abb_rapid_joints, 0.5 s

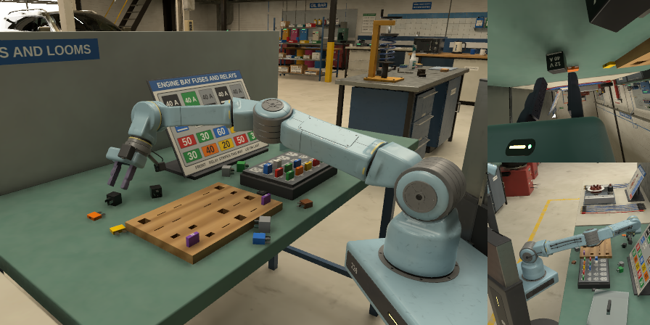R joints 52 76 73 46 -58 84 -92, 719 -287 51, 38 48 -79, -79 62 -1, 35. Torso joints 481. Base. Camera 576 676 429, -16 -93 -33, -99 17 0
MoveAbsJ [52.4,75.8,72.7,45.9,-57.8,83.7,-91.9], vmax, fine, tool0;
g_MoveTo 35.0;
Set_torso [480.7];
Set_base [0.0,0.0,0.0];

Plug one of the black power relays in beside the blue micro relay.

MoveAbsJ [52.2,77.2,72.3,47.3,-57.2,79.8,-88.6], vmax, fine, tool0;
Set_base [-0.1,-0.2,0.0];
